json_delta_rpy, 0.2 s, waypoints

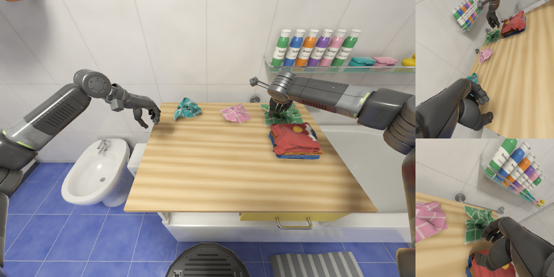R 652 -293 945, 7 -5 -100, 81 -59 9, 36, tips 15 22 125, 21 74 125, 4 73 125, -13 74 122, -28 78 109. L 544 225 973, 0 0 -100, -65 76 0, 24, tips 15 -28 125, 21 -66 125, 4 -66 125, -12 -67 121, -28 -69 109. Base. Head 0 45. Camera 97 0 1375, 67 0 -74, 0 -100 0

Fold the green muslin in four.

{"right": {"position": {"x": 34.2, "y": -13.4, "z": -20.4}, "rotation": {"roll": 1.4, "pitch": 2.1, "yaw": -5.0}, "grip": 0.24, "thumb": {"thumb_x": 0.5, "thumb_y": 7.1, "thumb_z": -1.5}, "index": {"index_x": 0.0, "index_y": -5.3, "index_z": -0.5}, "middle": {"middle_x": 0.0, "middle_y": -3.3, "middle_z": -0.5}, "ring": {"ring_x": 0.0, "ring_y": -3.6, "ring_z": 0.0}, "little": {"little_x": 0.1, "little_y": -4.9, "little_z": 0.0}}, "left": {"position": {"x": 0.1, "y": 0.0, "z": 0.1}, "rotation": {"roll": -0.1, "pitch": 0.0, "yaw": 0.0}, "thumb": {"thumb_x": 0.2, "thumb_y": 0.9, "thumb_z": -0.1}, "index": {"index_x": 0.0, "index_y": 0.3, "index_z": 0.7}, "middle": {"middle_x": 0.0, "middle_y": -0.1, "middle_z": 0.0}, "ring": {"ring_x": 0.0, "ring_y": -0.1, "ring_z": 0.0}, "little": {"little_x": 0.1, "little_y": -0.1, "little_z": 0.0}}}
